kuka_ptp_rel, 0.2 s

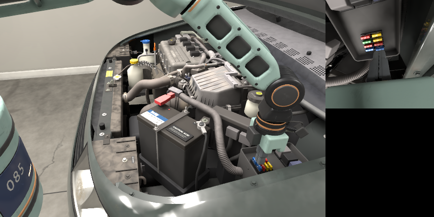R joints -17 78 -29 62 -141 -48 -18, 716 33 782, 0 0 -100, 0 -100 0, 0. Torso joints 225. Camera 414 -361 1240, 11 84 -53, 99 -15 -2

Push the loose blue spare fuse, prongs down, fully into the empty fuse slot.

PTP_REL {A1 0.22, A2 1.02, A3 0.04, A4 -1.05, A5 0.12, A6 -0.03, A7 0.24}
